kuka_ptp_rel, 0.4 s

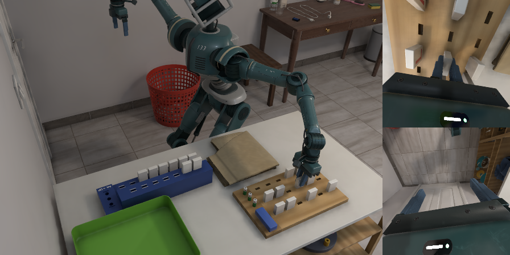R joints -15 135 41 95 -44 101 -148, 381 -293 417, 0 0 -100, 0 100 0, 110. L joints 81 114 -105 61 -69 69 -66, 114 765 55, 12 -1 -99, -15 -99 -1, 15. Torso joints 343. Base. Camera 1084 1367 1141, -45 -65 -61, -82 57 0

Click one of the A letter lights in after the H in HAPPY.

R: PTP_REL {A1 -0.01, A2 0.08, A3 0.03, A4 -0.06, A5 0.04, A6 0.03, A7 0.01}
L: PTP_REL {A1 -4.53, A2 3.06, A3 16.81, A4 1.80, A5 -5.02, A6 11.93, A7 2.45}
L: GRIP(0.0)
